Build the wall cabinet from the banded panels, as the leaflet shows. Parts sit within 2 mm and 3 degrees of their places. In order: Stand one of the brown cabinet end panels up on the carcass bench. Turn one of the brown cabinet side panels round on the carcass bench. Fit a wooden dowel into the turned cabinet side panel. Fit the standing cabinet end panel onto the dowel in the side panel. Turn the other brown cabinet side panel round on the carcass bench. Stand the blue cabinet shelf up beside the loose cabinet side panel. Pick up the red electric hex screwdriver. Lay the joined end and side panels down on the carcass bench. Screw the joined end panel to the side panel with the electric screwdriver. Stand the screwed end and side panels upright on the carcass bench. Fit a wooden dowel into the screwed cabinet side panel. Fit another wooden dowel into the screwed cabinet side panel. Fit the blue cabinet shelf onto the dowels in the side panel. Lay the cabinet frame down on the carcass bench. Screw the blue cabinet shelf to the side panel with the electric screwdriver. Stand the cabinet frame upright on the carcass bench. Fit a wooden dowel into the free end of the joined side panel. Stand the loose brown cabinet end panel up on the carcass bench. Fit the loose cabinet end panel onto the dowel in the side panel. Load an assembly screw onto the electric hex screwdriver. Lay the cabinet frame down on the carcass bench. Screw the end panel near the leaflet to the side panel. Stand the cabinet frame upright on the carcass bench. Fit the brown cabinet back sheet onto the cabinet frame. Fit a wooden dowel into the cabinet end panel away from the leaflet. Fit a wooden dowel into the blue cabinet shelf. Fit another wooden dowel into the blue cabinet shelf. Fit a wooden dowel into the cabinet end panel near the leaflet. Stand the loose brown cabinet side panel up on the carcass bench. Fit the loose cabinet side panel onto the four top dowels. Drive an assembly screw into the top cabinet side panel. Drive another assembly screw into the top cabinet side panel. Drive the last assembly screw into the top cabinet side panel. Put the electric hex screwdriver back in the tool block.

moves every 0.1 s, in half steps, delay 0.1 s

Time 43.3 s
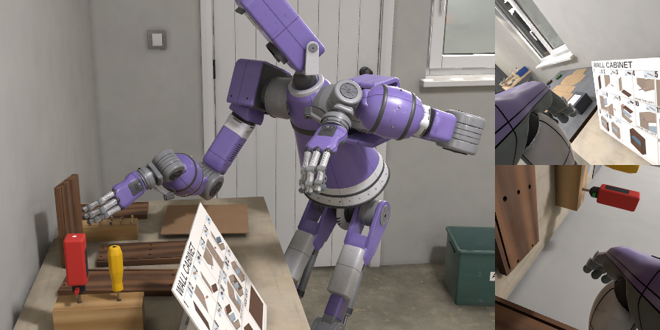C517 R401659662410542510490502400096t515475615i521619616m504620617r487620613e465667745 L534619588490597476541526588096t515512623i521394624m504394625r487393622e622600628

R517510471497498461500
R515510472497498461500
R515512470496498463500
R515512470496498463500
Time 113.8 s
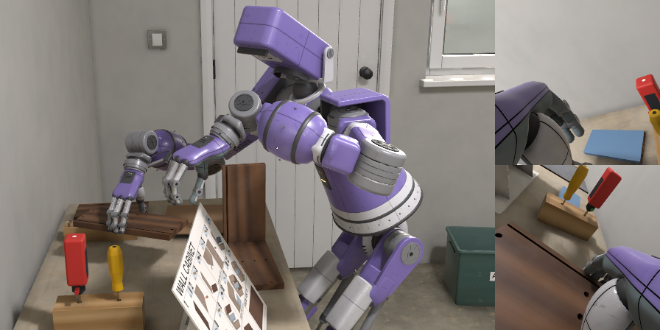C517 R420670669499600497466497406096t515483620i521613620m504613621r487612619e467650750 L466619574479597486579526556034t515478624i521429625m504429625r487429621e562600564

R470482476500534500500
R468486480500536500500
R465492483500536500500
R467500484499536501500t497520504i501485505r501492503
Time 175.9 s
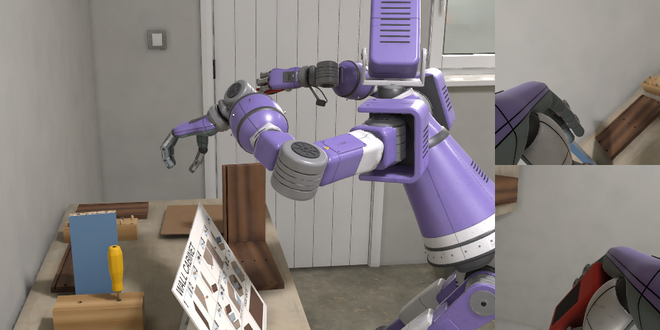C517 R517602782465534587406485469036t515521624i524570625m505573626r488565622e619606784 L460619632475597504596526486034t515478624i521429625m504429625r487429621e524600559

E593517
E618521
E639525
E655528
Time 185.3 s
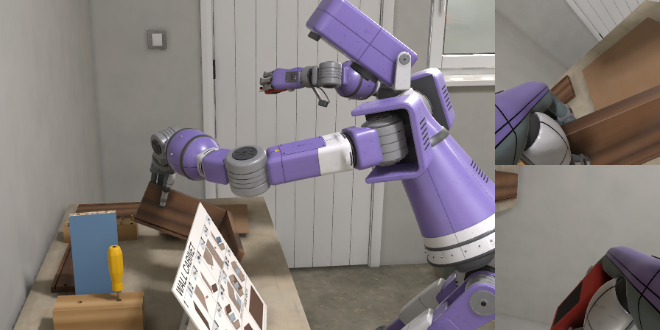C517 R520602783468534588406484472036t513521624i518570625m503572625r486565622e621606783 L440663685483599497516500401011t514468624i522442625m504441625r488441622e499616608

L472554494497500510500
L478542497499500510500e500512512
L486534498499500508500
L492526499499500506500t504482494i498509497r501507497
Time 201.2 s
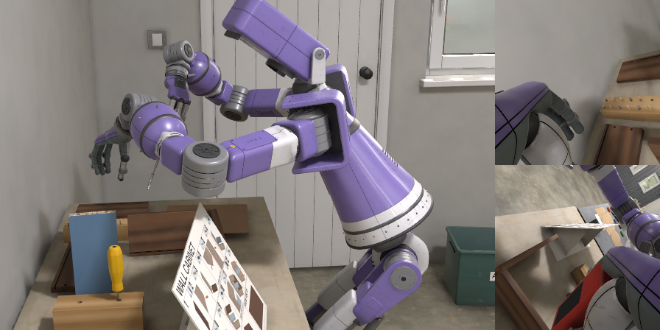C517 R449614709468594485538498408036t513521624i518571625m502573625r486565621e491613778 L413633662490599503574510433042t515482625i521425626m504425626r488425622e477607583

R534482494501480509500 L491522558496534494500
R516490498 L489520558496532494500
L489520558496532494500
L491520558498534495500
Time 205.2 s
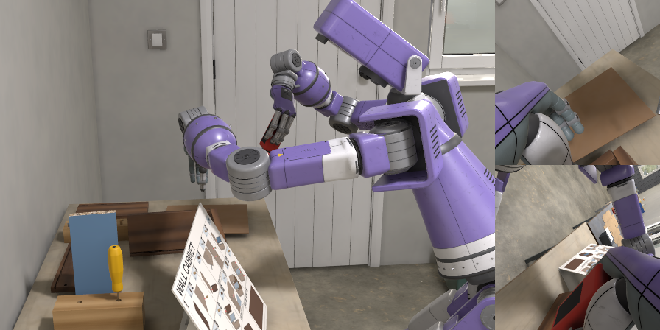C517 R517622694462592491525501403036t513521624i518571625m502573625r486565621e575618752 L468650686500600500507500400042t515482625i521425626m504425626r488425622e500614597

R486538499500498504500 L498560502
R490516497 L498546500500500502500
R498502500 L500530500
L502514500
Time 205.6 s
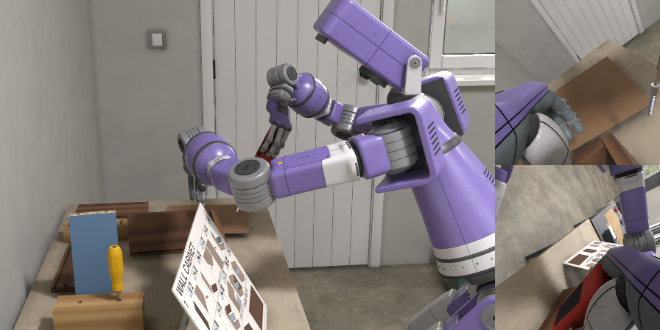C517 R514629694460591491526501403036t513521624i518571625m502573625r486565621e577624752 L467662687500600500507500400042t515482625i521425626m504425626r488425622e502620598

R502498500 L500504500
hold
hold
L500516500t500496500i500503500m500503500r500504500
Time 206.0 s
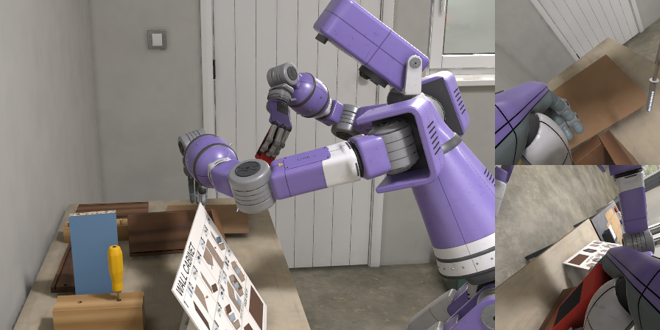C517 R515629695460591491526502403036t513521624i518571625m502573625r486565621e577624752 L467663687500600500507500400042t515482625i521425626m504425626r488425622e502621598

L502534500t501493499m500502499
Rt505549478r501499499 L502546500t502481496i499510498m500505498e504514502
L500550500t500496499i500503499m500502499
L500550500t500490498i500507499m500504500r500505500
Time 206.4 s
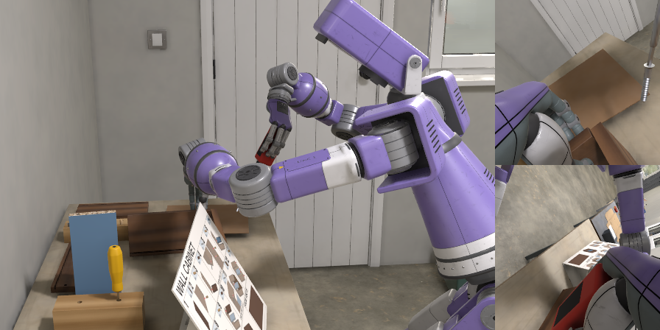C517 R515629694460591491526502403036t513521624i517571625m502573625r485565621e577623752 L468671687500600500507500400025t516470623i521431625m504429624r488428622e502624598

Rr502496499 L502554498t499509502i500496501m500500501r500500499
R500498500 L500550500500500500500i500496501
L500550500r500497500
Rr501499500 L500542500i500499500
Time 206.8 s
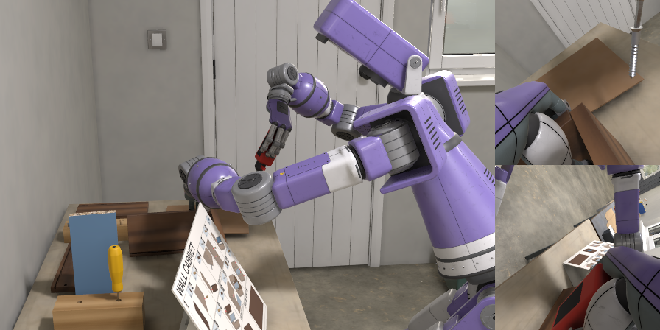C517 R515629694460591491526502403036t513521624i517570625m502572625r485564621e577623752 L468682687500600500507500400032t515476624i521429625m504429625r488429621e504629599

L500532500
L500518500
hold
hold
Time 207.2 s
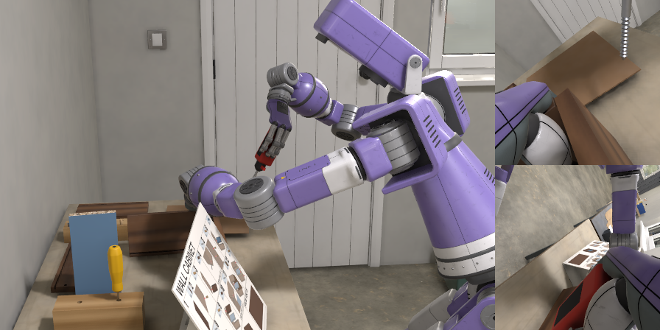C517 R515629694460591491526502403036t513521624i517571625m502572625r485564621e577623752 L468688687500600500507500400033t515477624i521429625m504429625r488428622e505632600

Lt500495500i500505500m500504500r500505500
hold
Lt500495500i500505500m500504500r500505500
Lt500496500i500505500m500504500r500505500
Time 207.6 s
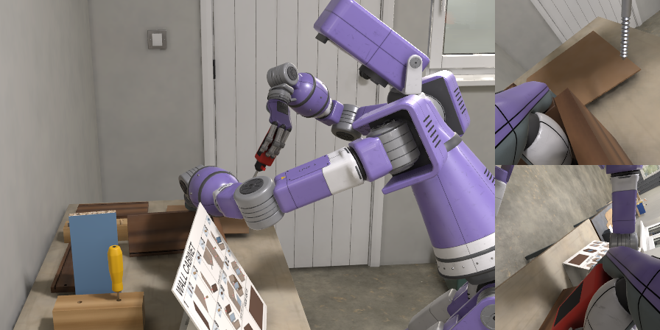C517 R515629694460591491526502403036t513521624i517571625m502572625r485564621e577623752 L468688687500600500507500400025t515473624i521433625m504433625r488432622e505632600

Lt500496500i500505500m500504500r500505500
Lt500496500i500505500m500504500r500506500
Lt500496500i500505500m500504500r500506500
Lt500496500i500501500m500504500r500506500
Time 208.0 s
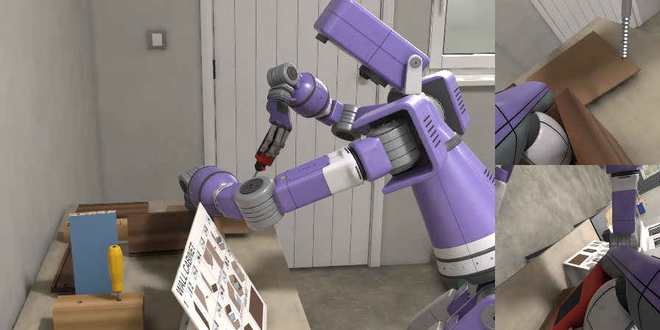C517 R515629694460591491526502403036t513521624i517571625m502572625r485564621e577623752 L468688687500600500507500400016t515469624i521438626m504437625r488439622e505632600

Lt500496500m500505500r500506500
Lt500501500i500500499m500505500r500501499
Lt501491497i500507498m500502499r500503499
Lt502481493i499512496m500503497r500504498
Lt503474490i499516495m500506497
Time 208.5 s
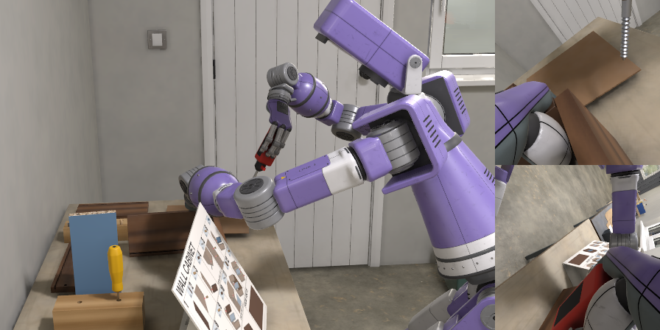C517 R515629695460591491526502403036t513521624i517571625m502572625r485564621e577623752 L468688687500600501507501400012t515467624i521439625m504440626r487442622e505632600

Lt502475490i499515495m500506497r501505498
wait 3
L500506498
L500512498
L502518498
L502524498
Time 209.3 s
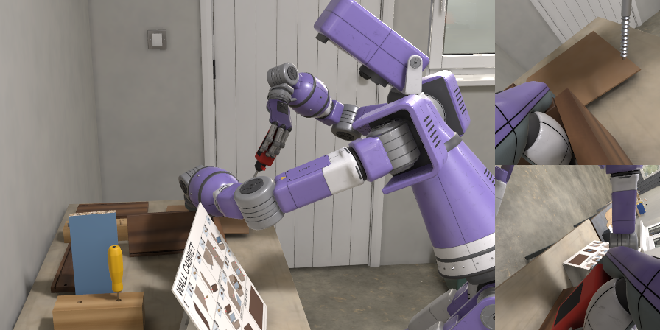C517 R515629694460591491526502403036t513521624i517571625m502572625r485564621e577623752 L468688687500600501507501400010t515466624i521440625m504441625r487442622e506632600

L500528498
L500530496
L502532496
hold
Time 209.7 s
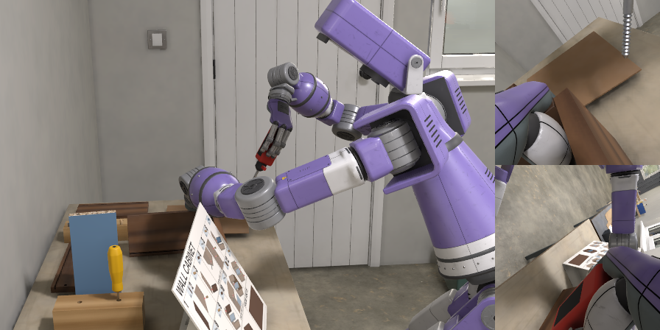C517 R515629694460591491526502403036t513521624i517571625m502572625r485564621e577623752 L467688687500600501507501400010t515467624i521441625m504442624r488443622e506632601

L503534494
L503534494500500500500
L500526496504500500500
L501526494506500501500
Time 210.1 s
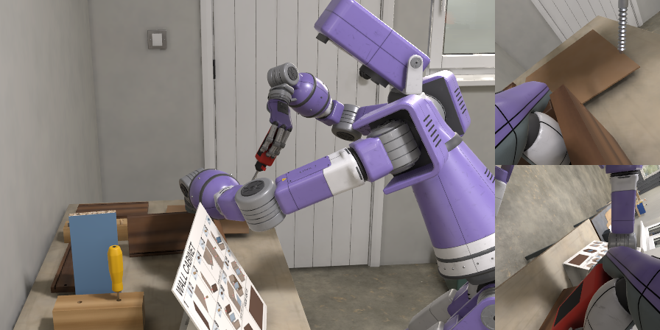C517 R515629694460591491526502403036t513521624i517571625m502572625r485564621e577624752 L468689687499600502507502400010t515468624i521442625m504442624r488444621e506633600

L503528494
L502530496
Rm502481493r501500500
hold
hold
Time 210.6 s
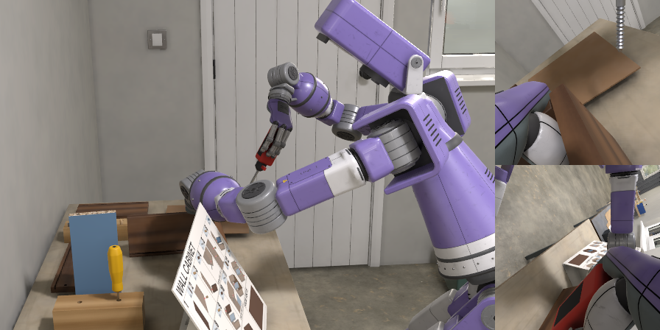C517 R515629694460591491526502403036t513521624i517571625m502572625r485565621e577623752 L468689687499600504507504400010t515468624i520442625m504443624r488444621e506634599

L500532496
L500532496498502500500
L502532498496502500500
L502534498496500498500
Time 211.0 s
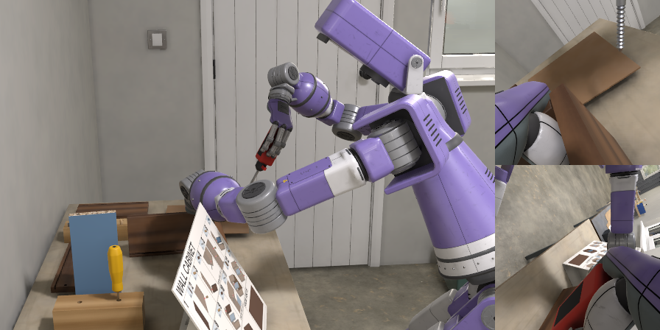C517 R515629694460591491526502403036t513521624i517571625m502572625r485565621e577623752 L468689687499600504507504400010t516468624i520442625m504443624r488444621e506634599

L502534498496500498500
hold
hold
hold
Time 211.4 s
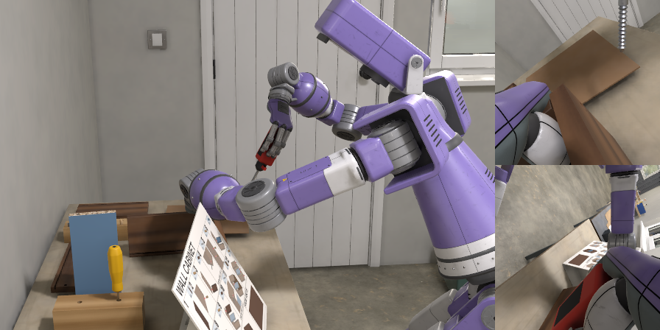C517 R515629694460591491526502403036t513521624i517571625m502572625r485565621e577623752 L468690687500600502507502400010t516468624i520443625m504443623r488445621e506633601

hold
R486508501
R474518499500498502500
R466524499500498504500
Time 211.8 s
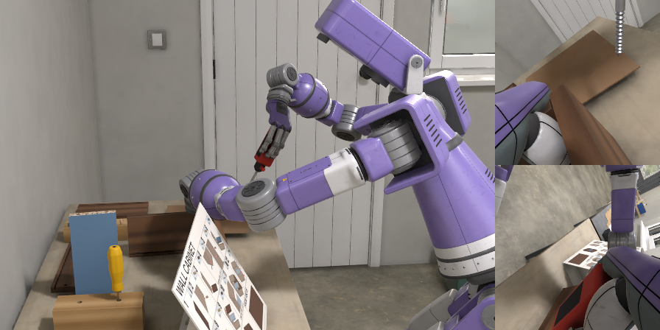C517 R514630694460591491526502403036t513521624i517571625m502572625r485565621e576624751 L468690687500600502507502400010t516468624i520443625m504443623r488445621e506633601

R466524499499498506500
R470520499499498506500
R476516500
hold
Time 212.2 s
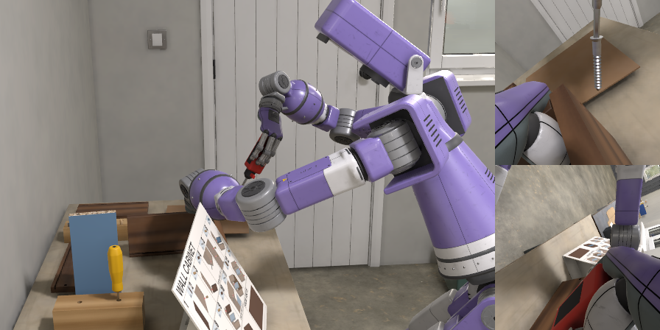C517 R507635693456589490527503404036t513521624i517571625m502572625r485565621e574626749 L468690687500600502507502400010t516468624i520443625m504443623r488445621e506633601

R494502499
hold
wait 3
R496500504
R494500503
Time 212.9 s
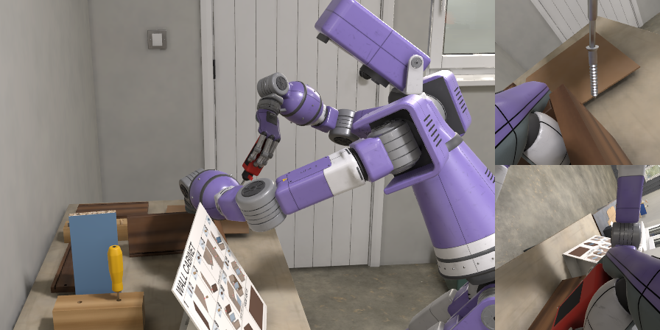C517 R506636693456589490527503404036t513521624i517571625m502572625r485565621e573627748 L468690687500600502507502400010t516468624i520443625m504443623r488445621e506633601

R494500503
hold
hold
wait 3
R500502502502498504500
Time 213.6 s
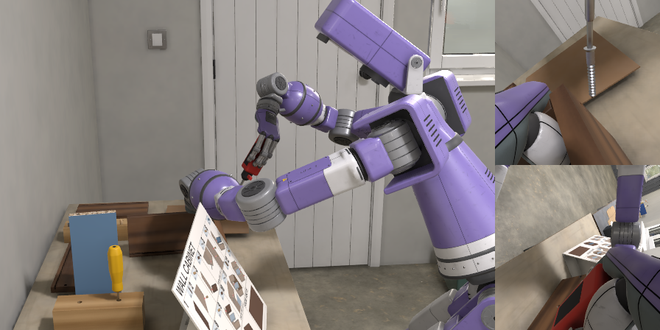C517 R506635693456589490527503404036t513521624i517571625m502572625r485565621e573626748 L468690687500600502507502400010t516468624i520443625m504443623r488445621e506633601

R504506500501498508500
R506508501501498512500
R510510501503496514500
R516516502504496517500
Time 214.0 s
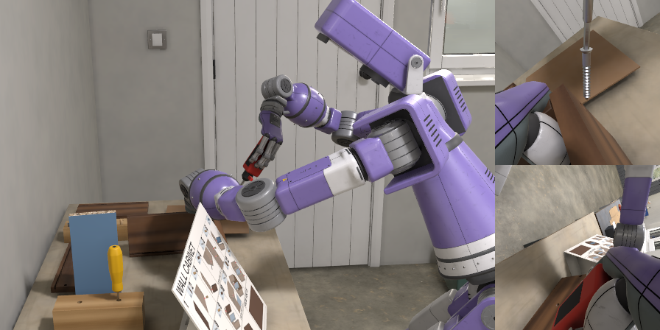C517 R507637693450586490529506404036t513521624i517571625m502572625r485565621e576628749 L468690687500600502507502400010t516468624i520443625m504443623r488445621e506633601

R522522500504496520500
R524530500504494522500
R526534503506494525500
R530540503505494527500
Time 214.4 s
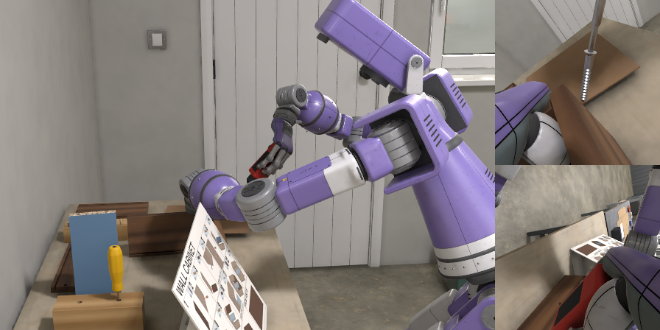C517 R512642693437577491531514406036t513521624i517571625m502573625r485565621e584633752 L468690687500600502507502400010t516468624i520443625m504443623r488445621e506633601

R532544503505492531500
R532550505507492535500e589524517
R529554507507492535500e593518513
R523558508507492535500
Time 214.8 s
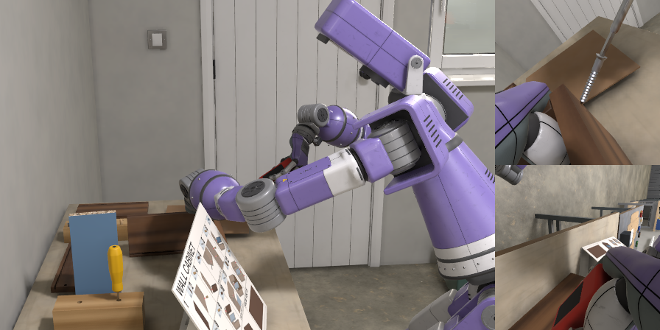C517 R519651694420560491530527409036t513521624i517571625m502573625r485565621e602639756 L468690687500600502507502400010t516468624i520443625m504443623r488445621e506634601

R521562508509492535500
R515562510509492535500
R509564511507492535500 L502534496
R503564512507492535500
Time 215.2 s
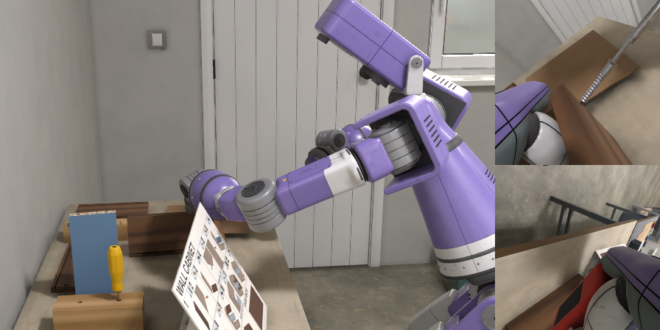C517 R524663695408536488527540412036t513521624i517571625m502572625r485564621e622642756 L468690687500600502507502400010t516468624i520443625m504443623r488445621e506634601

R497564514507492533500
R493558513505494531500
R487550511505494527500
R481536508504496518500
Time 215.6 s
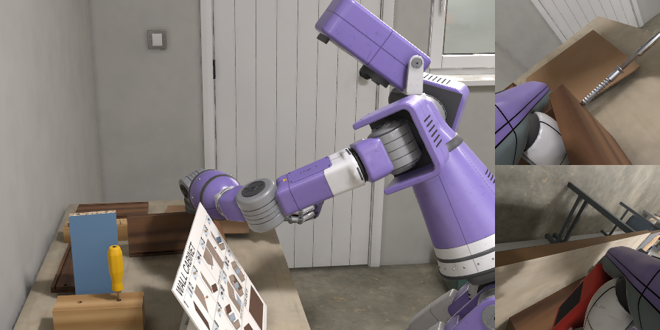C517 R525675697402513484520550416036t513521624i517571625m503573625r485565621e632643754 L468690687500600502507502400010t516468624i520443625m504443623r488445621e506634601

R483522506503498510500
R487510505502500504500
R490504503
R492500501
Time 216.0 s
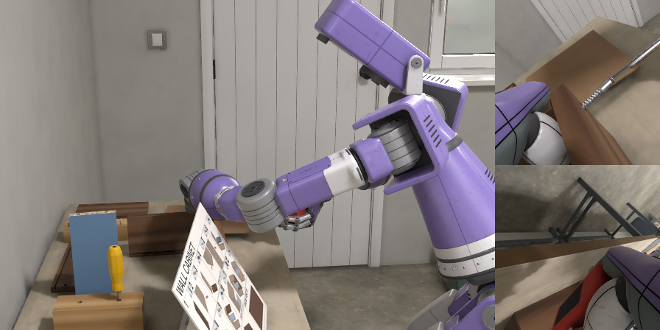C517 R522679698402506482518553417036t513521624i517571625m503573625r485565621e632647751 L468690687500600502507502400010t516468624i520443625m504443623r488445621e506634601

R492500501
hold
hold
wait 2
R490502501
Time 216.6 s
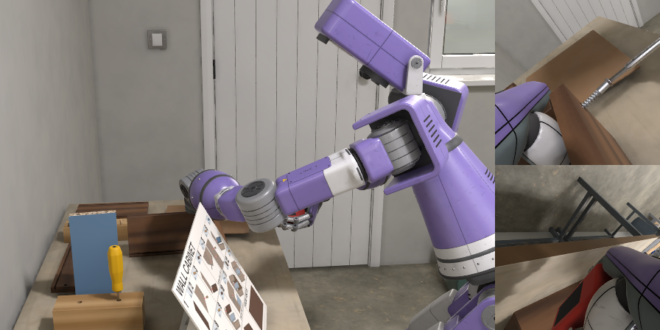C517 R522679698402506482518553417036t513521624i517571625m503573625r485565621e631647751 L468690687500600502507502400010t516468624i520443625m504443623r488445621e506634601

R484502500500502500500
R482502500
R482500502r502499500
R484500502
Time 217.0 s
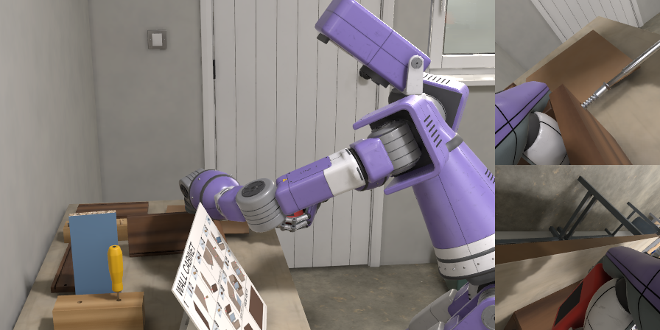C517 R520679697402506483518553417036t513521624i517571625m503573625r485565621e630649751 L467690687500600502507502400010t516468624i520443625m504443623r488445621e506634601

R482500502
R480502500 L505536494
R480500500r502496499
R478498502t510550475i503469488m502482494r503494498
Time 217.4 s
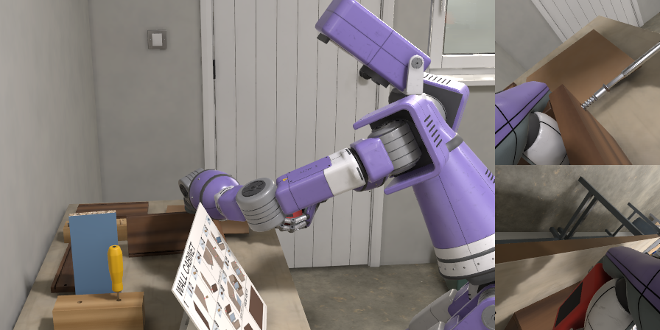C517 R519680697402506482518554418036t511521624i517570625m503573625r485565621e629649750 L467690687500600502507502400010t515468624i520443625m504443623r488445621e506634601

R476498502
hold
R478500502i490474490r501495499
R478500502
